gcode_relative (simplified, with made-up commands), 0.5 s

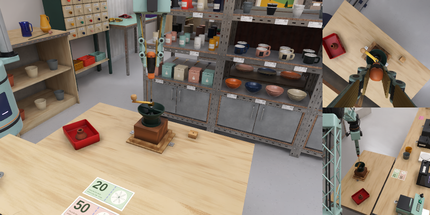R 775 256 1161, 0 0 -100, 84 54 0, 31. Base. Camera 1168 -457 1417, -38 78 -49, 89 45 2

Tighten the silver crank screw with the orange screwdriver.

G91 G1 X-1.4 Y0.4 Z-1.2 A0.3 B-0.2 C-40.6 S21.9
